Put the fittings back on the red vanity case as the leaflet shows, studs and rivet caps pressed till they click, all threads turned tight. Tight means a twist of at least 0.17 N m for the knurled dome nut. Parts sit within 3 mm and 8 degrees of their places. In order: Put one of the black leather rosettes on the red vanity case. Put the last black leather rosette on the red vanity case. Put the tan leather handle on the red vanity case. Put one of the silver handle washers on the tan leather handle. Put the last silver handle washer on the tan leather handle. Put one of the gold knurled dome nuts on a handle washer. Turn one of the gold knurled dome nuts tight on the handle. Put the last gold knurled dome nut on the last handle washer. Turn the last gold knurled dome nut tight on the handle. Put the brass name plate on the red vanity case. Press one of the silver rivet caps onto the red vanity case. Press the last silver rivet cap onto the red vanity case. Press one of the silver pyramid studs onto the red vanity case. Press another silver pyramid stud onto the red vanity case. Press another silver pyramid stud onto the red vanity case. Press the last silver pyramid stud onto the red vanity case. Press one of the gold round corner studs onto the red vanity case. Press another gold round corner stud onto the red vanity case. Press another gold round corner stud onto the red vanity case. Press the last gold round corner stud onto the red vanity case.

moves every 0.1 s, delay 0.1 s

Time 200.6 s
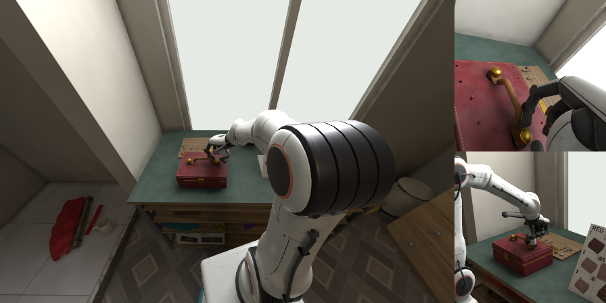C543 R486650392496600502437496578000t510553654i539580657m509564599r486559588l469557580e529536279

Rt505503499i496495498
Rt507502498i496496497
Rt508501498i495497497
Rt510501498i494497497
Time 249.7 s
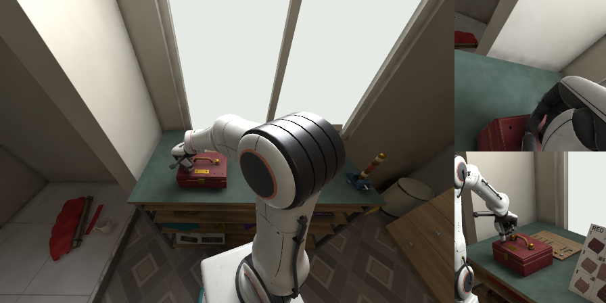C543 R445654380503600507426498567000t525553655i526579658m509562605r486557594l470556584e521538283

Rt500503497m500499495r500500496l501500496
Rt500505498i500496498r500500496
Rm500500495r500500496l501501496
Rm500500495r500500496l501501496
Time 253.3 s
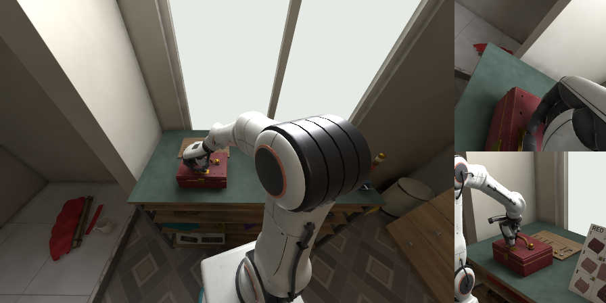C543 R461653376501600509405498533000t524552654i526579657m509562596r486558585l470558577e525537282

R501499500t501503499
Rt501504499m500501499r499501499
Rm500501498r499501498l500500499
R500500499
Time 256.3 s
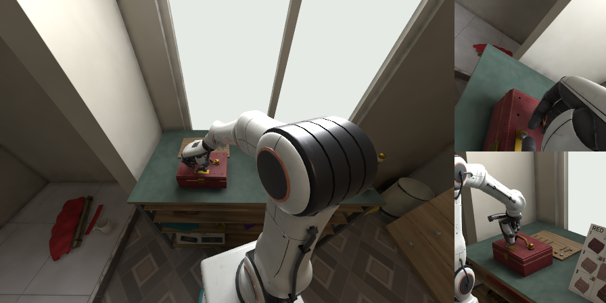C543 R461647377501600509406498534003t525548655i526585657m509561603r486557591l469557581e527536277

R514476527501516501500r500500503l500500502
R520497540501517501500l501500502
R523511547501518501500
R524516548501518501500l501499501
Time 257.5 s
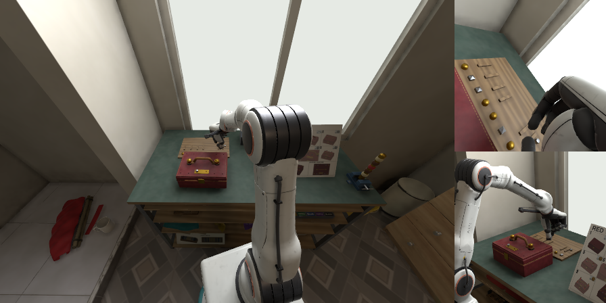C543 R486654432504599510459493591004t525548655i526585657m509562605r486557594l469555584e522547310

R521518540503516500500
R518520537503516500500
R514526527503514500500
R508529515503511499500
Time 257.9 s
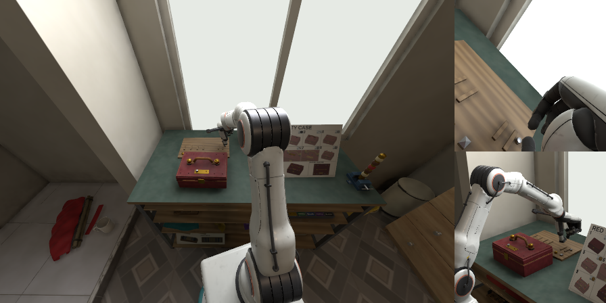C543 R494662450505599510482491598004t525548655i526585657m509562605r486557594l469555584e520555322

R503526505503507499500
R501518501
R501511499
hold
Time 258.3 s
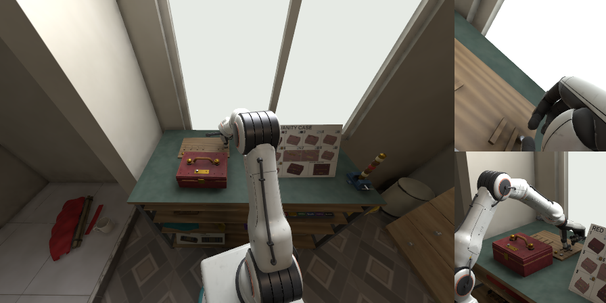C543 R495672452506599512490489599003t525548655i526585657m509562605r486557594l469555584e519558326

hold
hold
R501501499
R501503500
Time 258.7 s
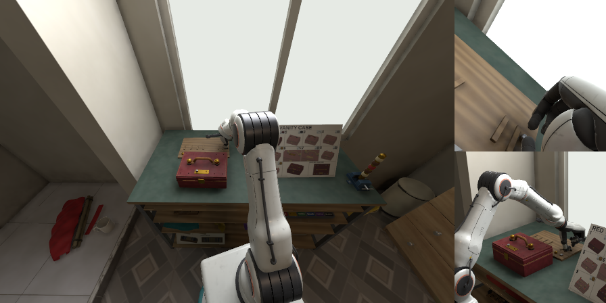C543 R495673452506599512490488599003t525548655i526585657m509562605r486557594l469555584e519558326

R501506500
R501507499
R500505499
R500501499
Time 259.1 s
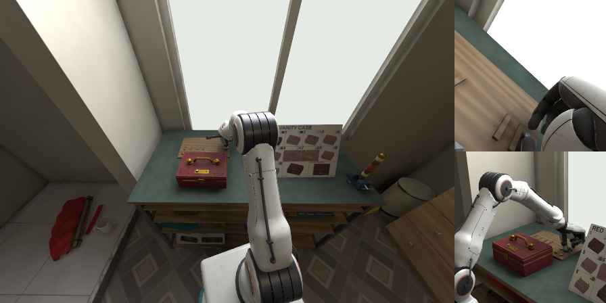C543 R496676452506599512490489599003t525548655i526585657m509562605r486557594l469555584e518559327

hold
hold
Rt500503500i500497500
Rt500505500i500495500
Ri500495500
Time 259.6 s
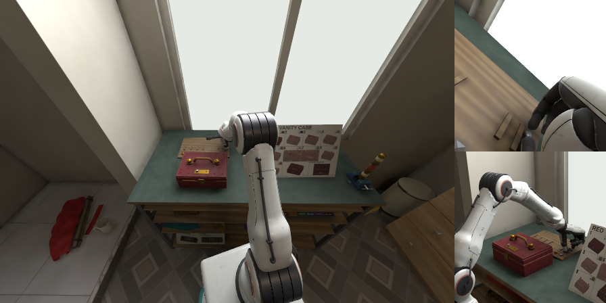C543 R496676452506599512490488599001t525550655i526584657m509562605r486557594l469555584e518559327

Rt500504500i501495500
Rt500503500i501495500
Rt500499499i500499499
Rt500502498i500497498m500500498r500500498l501500499
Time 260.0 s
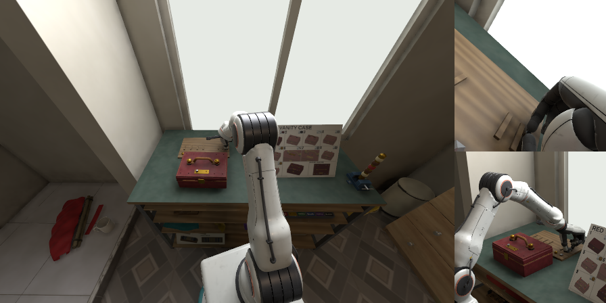C543 R496676452506599512490488599000t525553656i526580658m509562605r486557594l469555584e518559327

Rt500503497i500497497m500499495r500500496l501501496
Rt500504498i500496498r500500496
Rt501505498i501496498m500500495r500500496l501501496
Rm500500495r500500496l501501497
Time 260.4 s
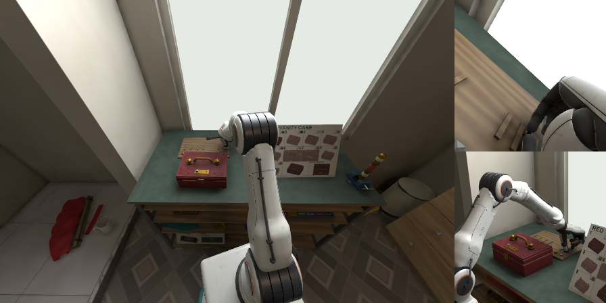C543 R496676452506599512490488599000t524552655i526579657m509561601r486557590l470556581e518559327

Rr500500496l501501497
Rm500500496r500501496l500501497
Rm500500496r500501496l500501497
hold
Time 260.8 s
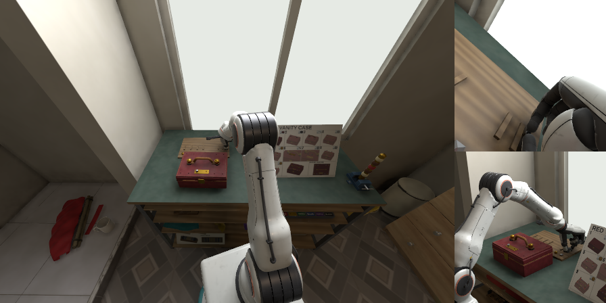C543 R496676452506599512490488599000t525553655i526579657m509562595r486557585l470558576e518559327

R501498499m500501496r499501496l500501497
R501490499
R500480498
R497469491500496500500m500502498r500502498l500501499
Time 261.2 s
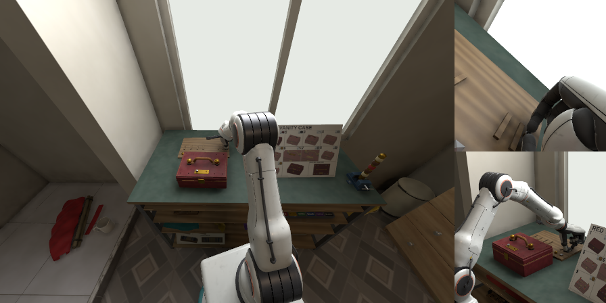C543 R496674452506599512490488599000t525553655i526579657m509562590r486558581l469559573e519558326

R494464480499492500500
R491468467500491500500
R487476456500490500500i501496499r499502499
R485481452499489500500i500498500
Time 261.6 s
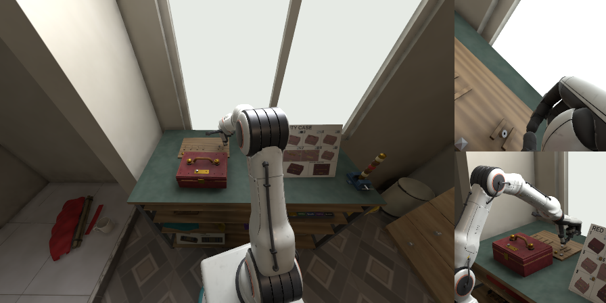C543 R493660442505599514479488597000t525556653i527576655m509564589r486560580l469560572e521548312

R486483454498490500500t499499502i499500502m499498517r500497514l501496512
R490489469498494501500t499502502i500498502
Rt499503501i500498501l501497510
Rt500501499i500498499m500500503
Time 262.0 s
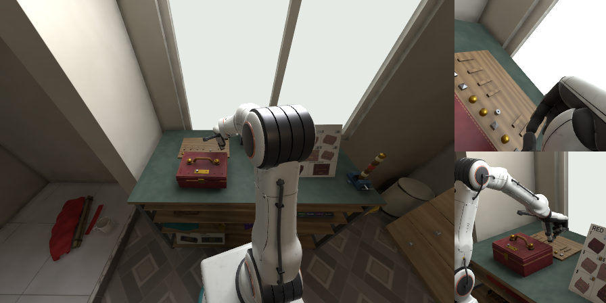C543 R488654427503599514468488594000t525557655i527576658m509562604r486557592l470556583e523542302

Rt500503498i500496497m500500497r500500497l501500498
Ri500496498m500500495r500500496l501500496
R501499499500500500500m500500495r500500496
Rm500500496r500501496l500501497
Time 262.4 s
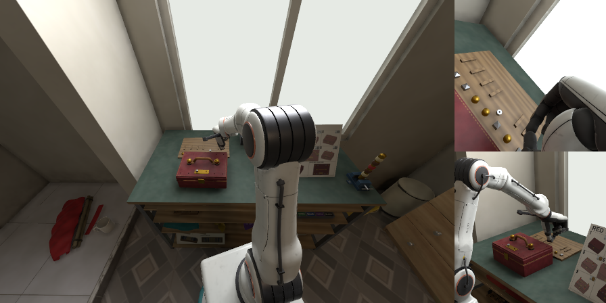C543 R488655427503599513468489594000t524557654i527574657m509562601r486557590l470556582e523543302

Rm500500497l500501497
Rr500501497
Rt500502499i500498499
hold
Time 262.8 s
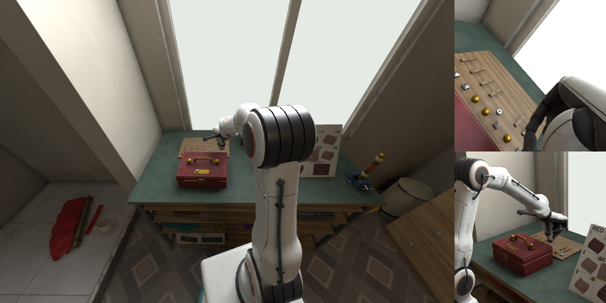C543 R488655427503599513468489594000t524557654i526574657m509562598r486558586l470557578e523543302

R499501500499498501500t500499499i500502499m499500501r500500502l500500501
R498502503497495502500t500494500i499508500m499500503r500500503l500500502
R496504506496492503500t500491500i499511500r499501505
R494505507495490504500m500500503r499501504l500500502
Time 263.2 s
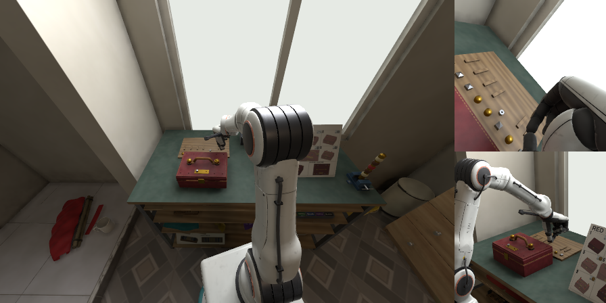C543 R487656428500600509462492592000t524552654i526581657m508562600r486558589l469557580e523544305

R493506508494488505500i500505500m500500503r500500503l500500502
R491506509493486506500m500500503r500499502l500500502
R491507510492485506500i500501500m500500503l501500502
R491507511492485507500i499500500r500499502l501500502
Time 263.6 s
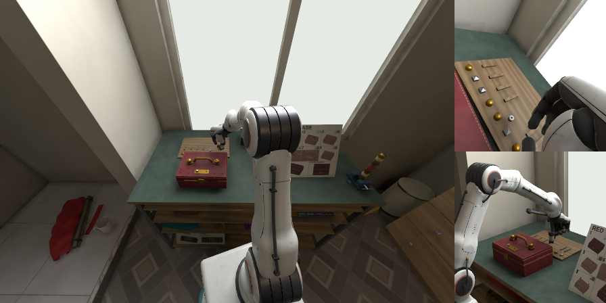C543 R482659431493600498444498583005t524547654i526586657m508562604r486558593l469556583e523550317

R491508511492485507500t500501500m500500502
R491508511492485507500l500499501
R490509511492485507500
R490509511492485507500
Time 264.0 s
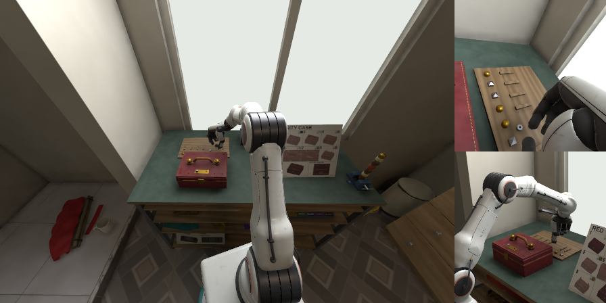C543 R477663436487598483426502568004t524548654i525587657m509562605r486557594l469556584e524563332

R491510510492485506500
R492510509492486506500
R494511507493488505500
R497512504494491504500
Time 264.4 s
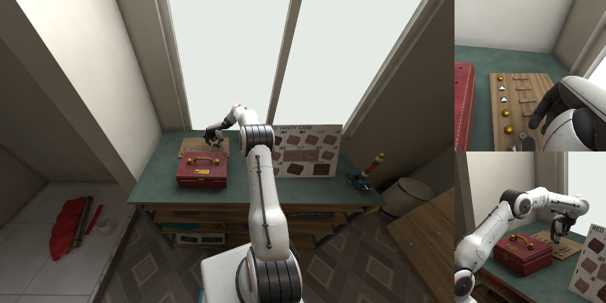C543 R473667439485594469413502549004t524548654i525587657m509562605r486557594l469555584e524583346

R499512502496495503500
R500513500498498502500
R501510499
R501505499
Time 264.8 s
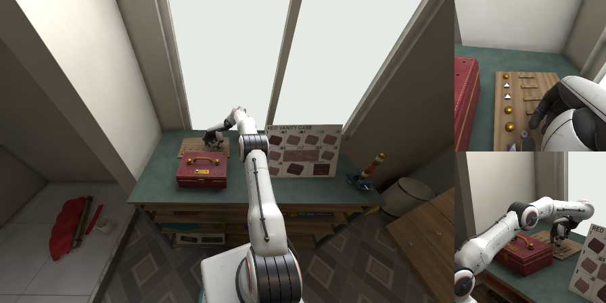C543 R473672439484592464411502545004t524548654i525587657m509562605r486557594l469555584e524593351

hold
hold
R495500499501500500500
R490501499
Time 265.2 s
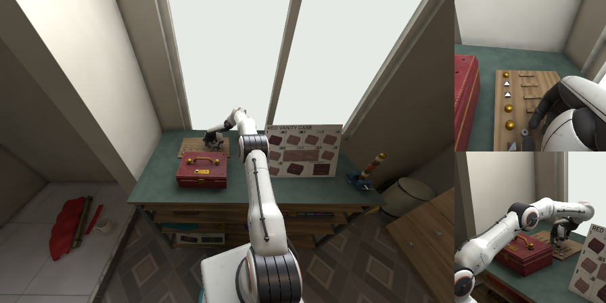C543 R472673439484592465411501545004t524548654i525587657m509562605r486557594l469555584e524593351

R492503498
R498505499
R500506499
R500505499
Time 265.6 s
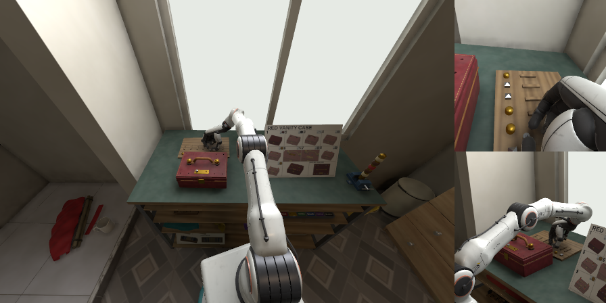C543 R470675439484592465411501545004t524548654i525587657m509562605r486557594l469555584e523594351

Ri501500500
hold
Rt500502500i500498500
Rt500504500i500496500
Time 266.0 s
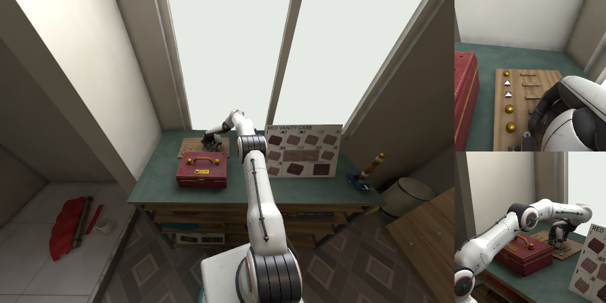C543 R470676439484592465411501545004t524549654i526586657m509562606r486557594l469555584e523594351

Ri500496500
Rt500503500i500495499
Rt500503500i500495499
Rt500503500i500496500
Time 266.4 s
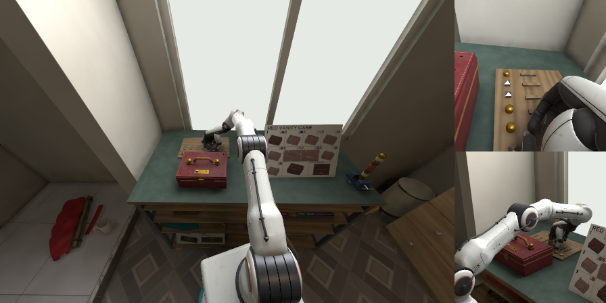C543 R470676439484592465411501545000t524553654i526581657m509562605r486557594l469555584e523594351

Rt500503500i501496500
Rt500499499i500500499l501500500
Rt500501498i500498497m500500497r500500497l501500498
Rt501502498i501497498m500499495r500500496l501501496
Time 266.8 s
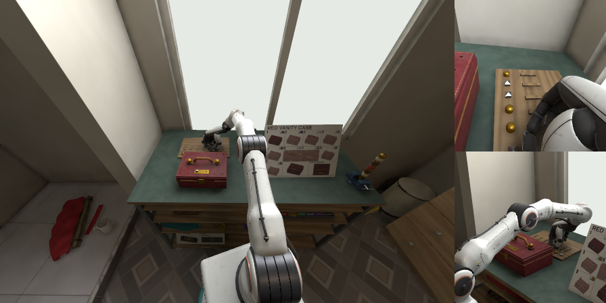C543 R470676439484592465411501545000t524553654i526580656m509562605r486557594l470556584e523594351

Rt501503499r500500496
Ri500497499m500500495r500500496l501501496
Rt501504499m500500495r500500496l501501497
Ri500496498r500501496l501501497
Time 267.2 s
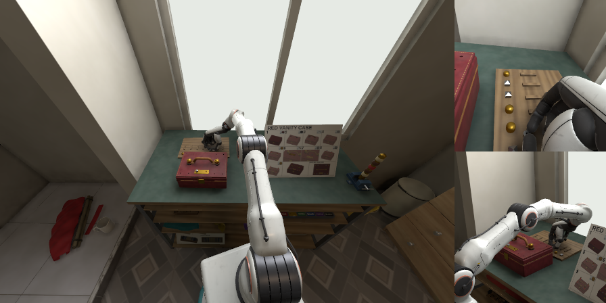C543 R470676439484592465411501545000t524553654i526580656m509561598r486557588l470557579e523594351

Rm500500496r500501496l500501497
Rm500500496r500501496l500501497
Rt501505498m500500496r500501496l500501497
Rm500501496r500501496l500501497
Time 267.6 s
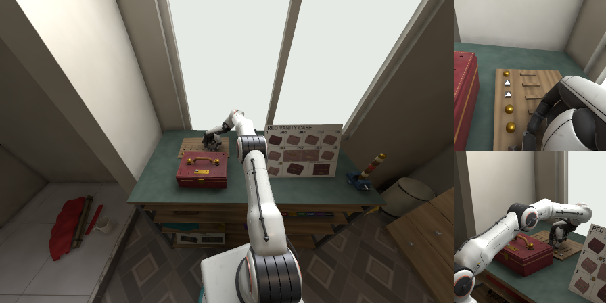C543 R470676439484592465411501545000t524553655i526580656m509561593r486558583l470558575e523594351

R500494501501501499500
R500488502502502498500m500502498r499502498
R499488502505504494500
R498494501508506490500
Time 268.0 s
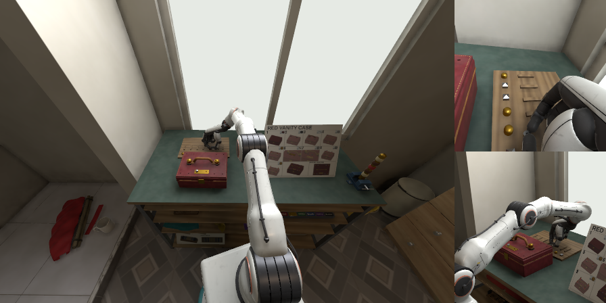C543 R470673440487594469412503548000t524553655i526580656m509563590r486560580l469559573e522589349

R497496501510507488500m500501499r500502499
R498496502511507486500
R497496503511508486500
R497497503512508487500
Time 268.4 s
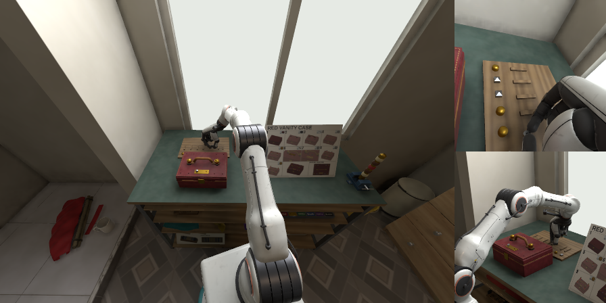C543 R469672443502599483420511559000t524553655i526580656m509564589r486561580l469559573e517575341

R497497502512507487500
R497497502512507486500
R497497503512508486500
R497498503511508486500
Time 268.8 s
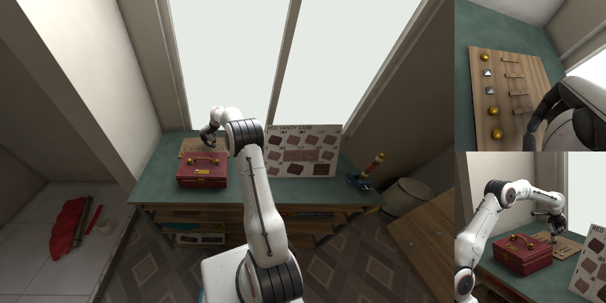C543 R469671445520598499430515570000t524553655i526580656m509564589r486561580l469559573e512567333

R496498503511507486500
R496498503512507486500
R496499503512507486500
R496499503511507487500
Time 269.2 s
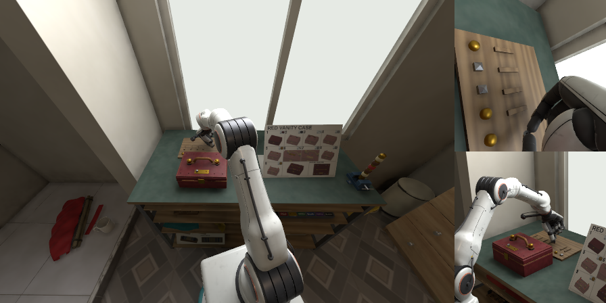C543 R469671447538592511442515580000t524553655i526580656m509564589r486561580l469559573e505565329

R496499504511507486500
R496499504511507486500
R497500504511507486500
R498500504511508486500
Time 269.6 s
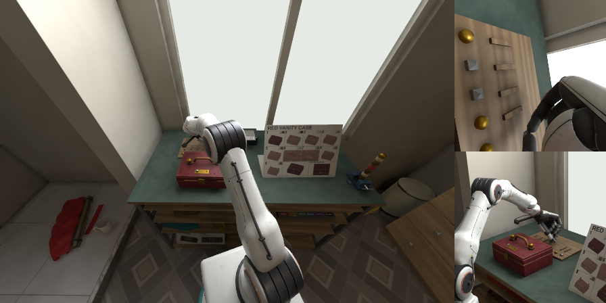C543 R468670450556581519454511588000t524553655i526580656m509564589r486561580l469559573e498568329

R497500505512508485500
R497500506512507485500
R497501505511507486500
R498502504510507487500
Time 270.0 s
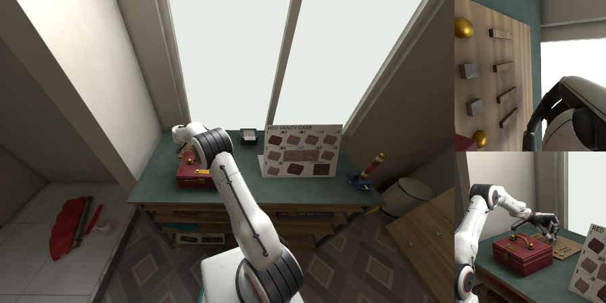C543 R468669452572565523466504594000t524553655i526580656m509564589r486561580l469559573e489577331

R499503504509506488500
R500505504507505491500
R501508502504503495500
R501512501
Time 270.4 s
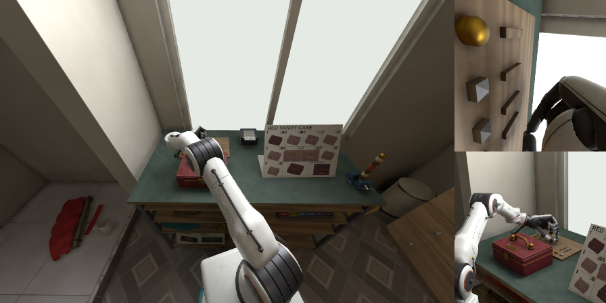C543 R468671454581554523474498596000t524553655i526580656m509564589r486561580l469559573e483587333

R501508500
hold
hold
hold
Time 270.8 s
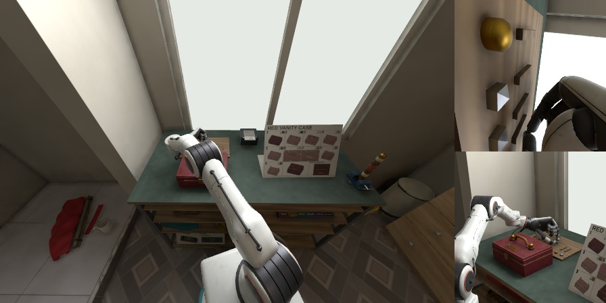C543 R468673454581553523474498596000t524553655i526580656m509564589r486561580l469559573e483589334

hold
R501500499
R501501499
hold
R501500500
hold
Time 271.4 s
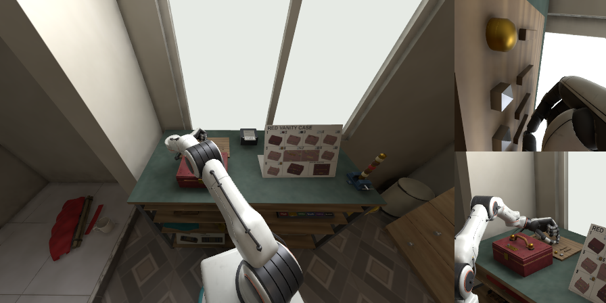C543 R468674454581553523474498596000t524553655i526580656m509564589r486561580l469559573e482589334

hold
R502500499
hold
R501499499
